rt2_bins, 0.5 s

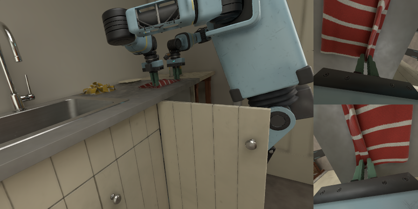R 414 -147 933, -1 4 -100, 100 -5 -1, 10. L 427 95 937, -1 -9 -100, -100 4 1, 10. Base. Camera -75 843 1064, 55 -80 -26, -84 -53 -12

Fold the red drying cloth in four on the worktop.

0 125 128 130 128 128 128 182 125 128 130 128 128 126 182 128 128 128
